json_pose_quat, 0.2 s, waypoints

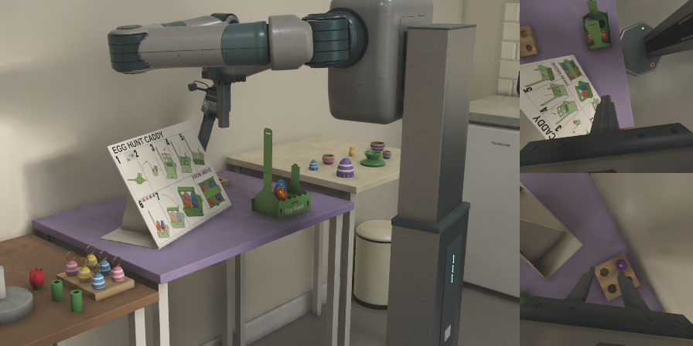R 764 -197 144, 18 22 -96, 71 -70 -3, 54. L 446 104 312, 0 0 -100, -98 22 0, 0. Base. Camera -635 1585 661, 53 -81 -26, -84 -55 0
{"right": {"position": [0.764, -0.197, 0.144], "rotation": [0.067, -0.914, -0.381, -0.126], "gripper": 0.054}, "left": {"position": [0.446, 0.104, 0.312], "rotation": [0.001, -0.625, 0.780, -0.001], "gripper": 0.000}, "base": [0.000, 0.000, 0.000]}

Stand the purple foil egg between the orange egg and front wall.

{"right": {"position": [0.809, -0.208, 0.116], "rotation": [0.040, -0.948, -0.290, -0.125]}, "left": {"position": [0.446, 0.104, 0.311], "rotation": [0.001, -0.625, 0.781, -0.002]}}
